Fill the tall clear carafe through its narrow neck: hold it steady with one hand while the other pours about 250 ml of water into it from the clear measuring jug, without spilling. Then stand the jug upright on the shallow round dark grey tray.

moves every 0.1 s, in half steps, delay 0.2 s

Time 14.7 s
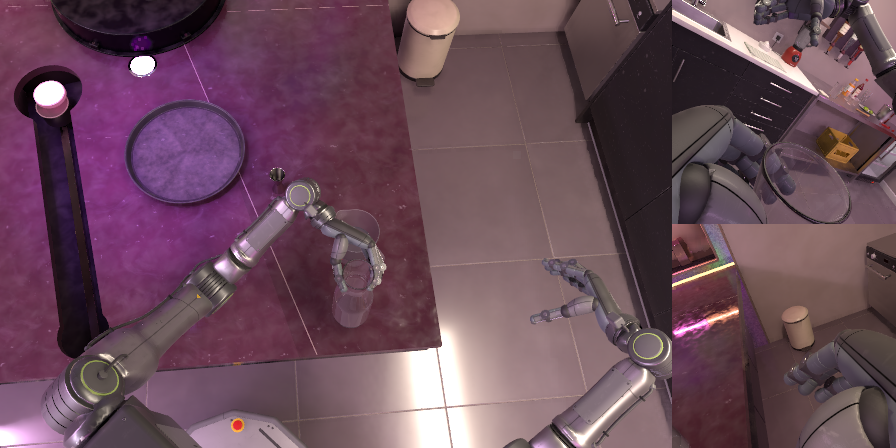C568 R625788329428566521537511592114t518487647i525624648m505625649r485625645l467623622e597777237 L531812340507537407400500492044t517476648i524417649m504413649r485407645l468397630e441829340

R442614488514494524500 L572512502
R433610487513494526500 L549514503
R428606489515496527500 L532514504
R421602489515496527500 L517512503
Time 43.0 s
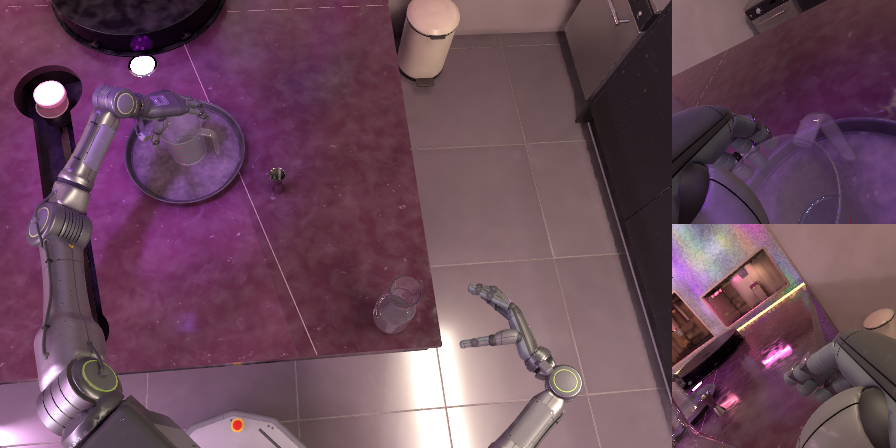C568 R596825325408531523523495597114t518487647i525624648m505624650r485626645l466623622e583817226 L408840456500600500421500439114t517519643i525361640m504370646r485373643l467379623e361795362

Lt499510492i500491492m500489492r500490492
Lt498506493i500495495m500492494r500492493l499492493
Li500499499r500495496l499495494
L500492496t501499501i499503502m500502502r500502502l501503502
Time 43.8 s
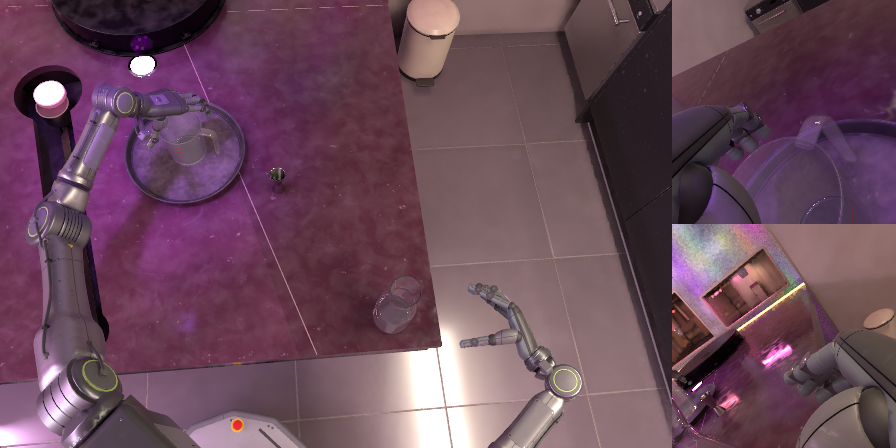C568 R596825325408531523523495597114t518487647i525624648m505624650r485626645l466623622e583817226 L408838456500600500421500439114t518533635i525352632m504356637r485357633l467364613e361794362

L525398464485504494500i500512508m500511507r500511507l500510507
L549424438473508487500t500498501i500512507m500512506r500511505l500509506
L572454421467510486500t500497502i500512507m500512504r500511503l500509505
L588470419465510485500t500495504i500511505m500511502r500511501l500508504
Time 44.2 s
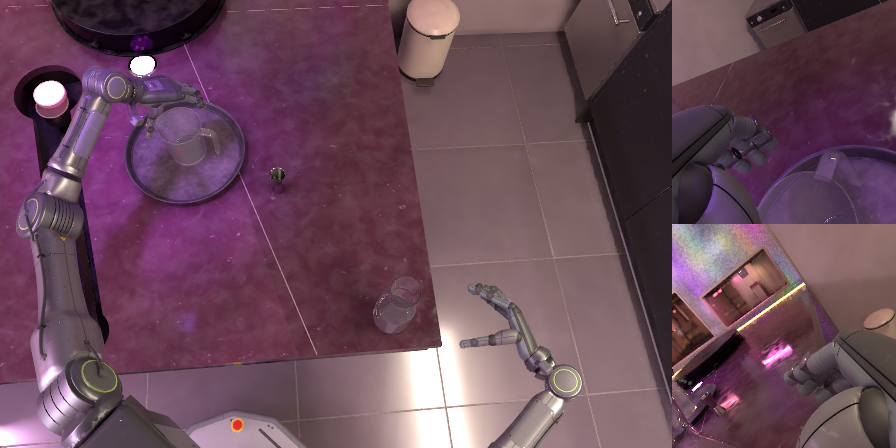C568 R596825325408531523523495597114t518487647i525624648m505624650r485626645l466623622e583817226 L411821452503600495420499440114t518523641i525366643m504370647r485371643l467375621e359786364

L599484418467510486500t500492505i500511503m500511500r500510500l500506503
L606490422468510487500t500490505i500510502m500511500r500510500l500502501
L610496424470508488500t500489504i500509501m500504500r500505500l500501501
L610498427473508487500t500489502i500505500m500504500r500504500
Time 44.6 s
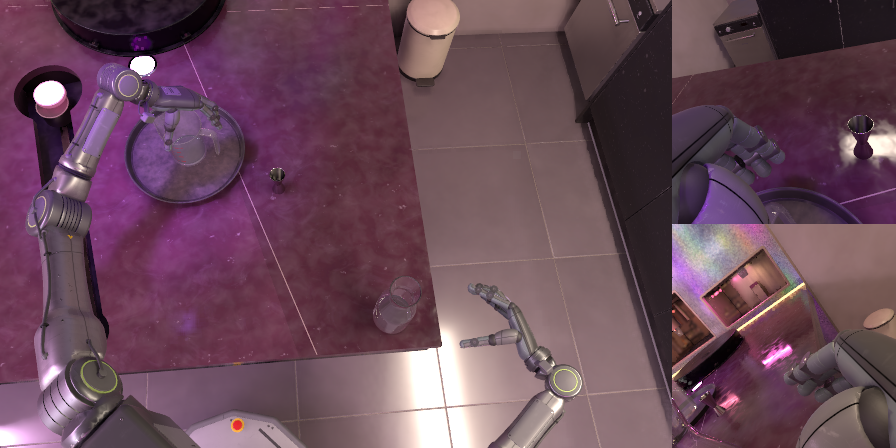C568 R596825325408531523523495597114t518487647i525624648m505624650r485626645l466623622e583817226 L427816438510596475416495445114t518517645i525381649m504385649r485385644l467384626e363787366

L611500430475508488500t500490501i500503500l500501501
L610502432476508489500t500490500i500503500l500504502
L612502433476506489500t500499500i500501500
L614504434476506489500t500490501i500507500m500504500
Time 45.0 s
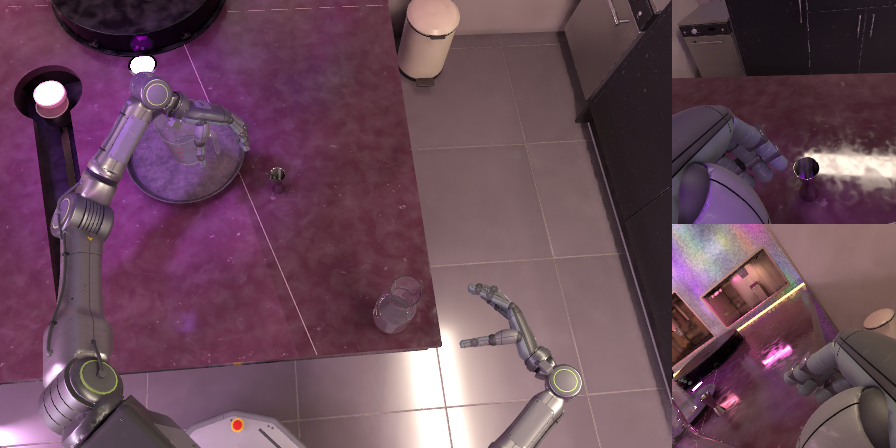C568 R596825325408531523523495597114t518487647i525624648m505624650r485626645l466623622e583817226 L447816425515590459413492451097t518503648i525388650m505390649r485390644l467386627e373793367

L614506434476506489500t500499500i500501500m500501500l500499500
L614506436478506490500t500498499i500501499l501500500
L614506436478506490500t500502500i500501500m500499500
L614506436478506490500t500491501i500506500m500502500
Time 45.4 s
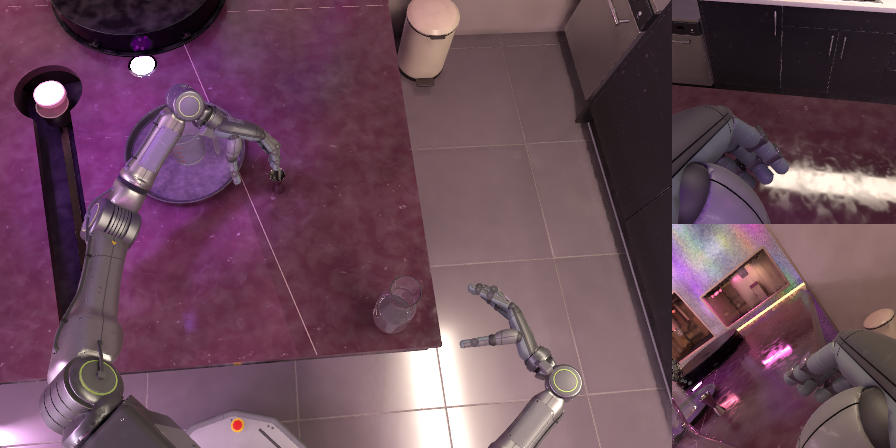C568 R596825325408531523523495597114t518487647i525624648m505624650r485626645l466623622e583817226 L468817413519582445411491456087t518497649i525392650m505392649r485390644l467388628e387800368

L614504436478506490500t500499500i500499500m500499500
L613504435478506490500t500501499l499500500
L613504435478506490500
L613504435478506490500
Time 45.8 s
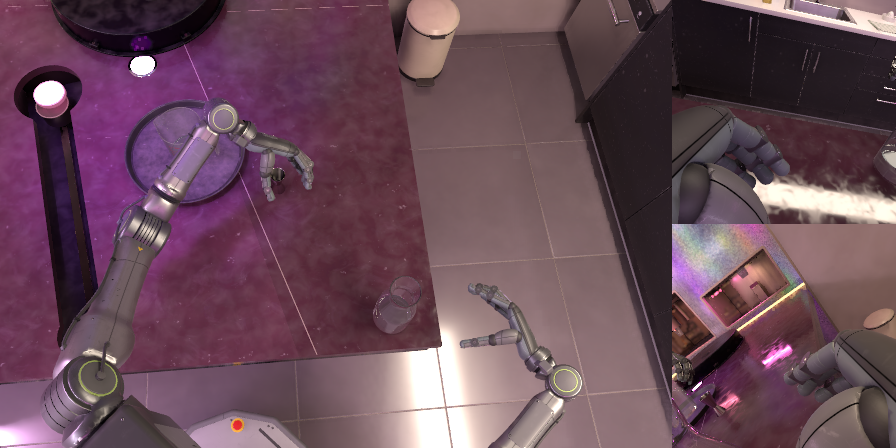C568 R596825325408531523523495597114t518487647i525624648m505624650r485626645l466623622e583817226 L489818401521572434409490461083t518494649i525394649m505392649r485390644l468389628e402807366

L613504435478506490500
L613502435476506489500
L612502433476506489500l500498499
L610500432475506488500
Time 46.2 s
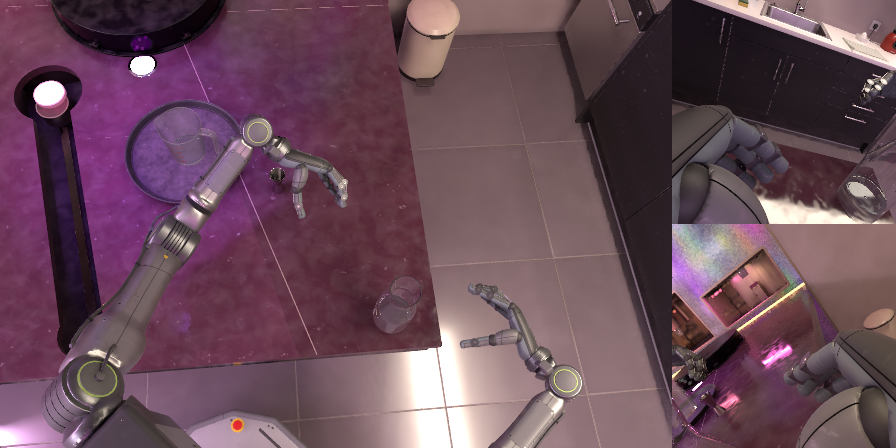C568 R596825325408531523523495597114t518487647i525624648m505624650r485626645l466623622e583817226 L507818391522562425407491465089t518498648i525391649m505391649r485390644l467391629e419811362

L610500429475506488500
L608498428473506487500
L604496423471508486500
L598492417468508484500
